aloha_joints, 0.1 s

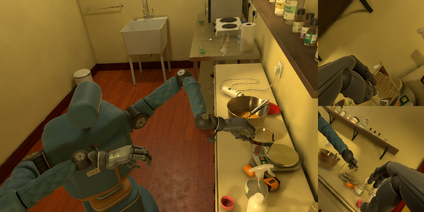R joints 128 29 -85 127 -131 38 -107, 450 108 231, 25 58 -78, 38 68 63, 45, tips 17 16 123, 26 77 124, 6 78 124, -15 78 121. L joints 7 115 4 119 33 -77 103, 577 574 151, 37 46 -81, -50 -63 -59, 0, tips 17 -38 123, 24 -55 124, 6 -55 124, -13 -42 57. Torso joints 166. Camera 1016 -96 885, -72 40 -57, 56 82 -13
[0.129, 1.999, 0.078, 2.073, 0.584, -1.340, 1.790, 0.00, 0.017, -0.038, 0.123, 0.024, -0.055, 0.124, 0.006, -0.055, 0.124, -0.013, -0.042, 0.057, 2.235, 0.507, -1.482, 2.222, -2.286, 0.666, -1.862, 0.47, 0.017, 0.016, 0.123, 0.026, 0.077, 0.124, 0.006, 0.078, 0.124, -0.015, 0.078, 0.121, 0.166]

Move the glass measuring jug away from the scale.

[0.155, 2.008, 0.085, 2.231, 0.599, -1.477, 1.854, 0.00, 0.021, -0.060, 0.113, 0.023, -0.046, 0.120, 0.006, -0.045, 0.119, -0.013, -0.042, 0.057, 2.233, 0.507, -1.483, 2.222, -2.288, 0.667, -1.862, 0.47, 0.017, 0.016, 0.123, 0.026, 0.077, 0.124, 0.006, 0.079, 0.124, -0.015, 0.078, 0.121, 0.166]
